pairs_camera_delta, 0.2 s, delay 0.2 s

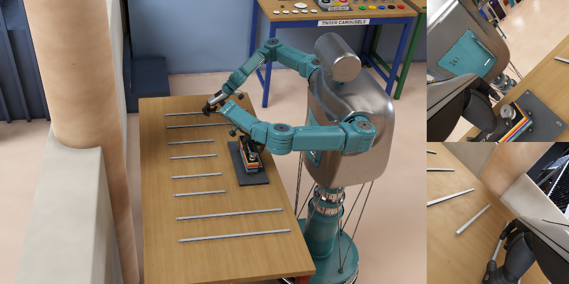R 8 -125 2207, -2 79 61, -99 7 -13, 32, tips 15 14 109, 16 79 110, 6 43 74. L 167 36 1929, -3 79 61, -99 4 -10, 27, tips 15 -19 125, 15 -78 126, 6 -43 74. Base. Camera 1333, 2 -79 -61

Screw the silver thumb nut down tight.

R: position x=+0 y=+0 z=+0 grip=+1 thumb thumb_x=+0 thumb_y=+0 thumb_z=+0 index index_x=+0 index_y=+1 index_z=+0 middle middle_x=+0 middle_y=+0 middle_z=+0 | L: position x=+2 y=+0 z=+1 rotation rx=+1.1 ry=-31.8 rz=-25.0 grip=-6 thumb thumb_x=+0 thumb_y=-3 thumb_z=-1 index index_x=+0 index_y=+8 index_z=-1 middle middle_x=+0 middle_y=+0 middle_z=+0 | base forward=+0 left=+0 turn_left=+0.0
